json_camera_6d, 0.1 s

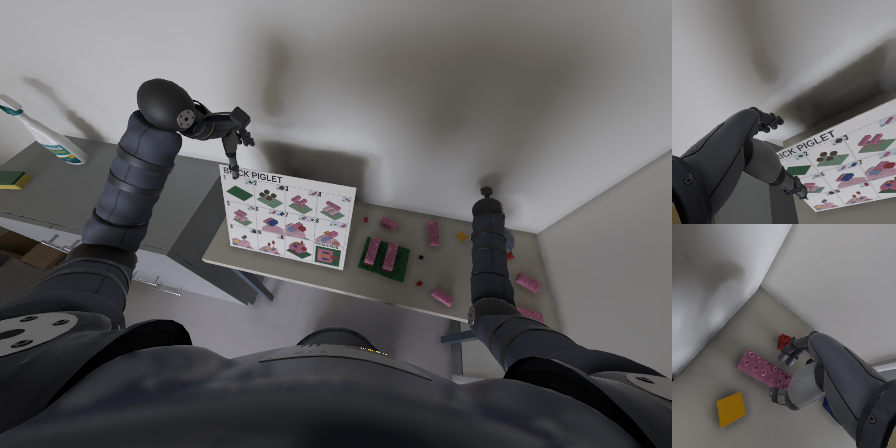R 527 76 783, 0 52 85, 96 22 -14, 42, tips 15 18 124, 24 75 125, 6 75 125, -10 40 66, -21 39 60. L -237 -169 568, 0 52 85, -9 85 -52, 96, tips 15 12 123, 21 -106 124, 4 -106 125, -13 -107 122, -28 -104 102. Base. Camera 1508, 0 -52 -85
{"right": {"position": [0.527, 0.076, 0.783], "rotation": [0.263, -0.823, 0.504, 0.965, 0.222, -0.140], "gripper": 0.042, "thumb": [0.015, 0.018, 0.124], "index": [0.024, 0.075, 0.125], "middle": [0.006, 0.075, 0.125], "ring": [-0.010, 0.040, 0.066], "little": [-0.021, 0.039, 0.060]}, "left": {"position": [-0.237, -0.169, 0.568], "rotation": [0.996, 0.077, -0.047, -0.090, 0.850, -0.519], "gripper": 0.096, "thumb": [0.015, 0.012, 0.123], "index": [0.021, -0.106, 0.124], "middle": [0.004, -0.106, 0.125], "ring": [-0.013, -0.107, 0.122], "little": [-0.028, -0.104, 0.102]}, "base": [0.000, 0.000, 0.000]}

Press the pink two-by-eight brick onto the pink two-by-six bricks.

{"right": {"position": [0.527, 0.082, 0.794], "rotation": [0.263, -0.824, 0.502, 0.965, 0.222, -0.141], "gripper": 0.037, "thumb": [0.015, 0.022, 0.124], "index": [0.024, 0.072, 0.125], "middle": [0.006, 0.072, 0.125], "ring": [-0.010, 0.040, 0.066], "little": [-0.021, 0.039, 0.060]}, "left": {"position": [-0.237, -0.169, 0.569], "rotation": [0.996, 0.077, -0.048, -0.090, 0.850, -0.519], "gripper": 0.096, "thumb": [0.015, 0.012, 0.123], "index": [0.021, -0.106, 0.124], "middle": [0.004, -0.106, 0.125], "ring": [-0.013, -0.107, 0.122], "little": [-0.028, -0.104, 0.102]}, "base": [0.000, 0.000, 0.000]}
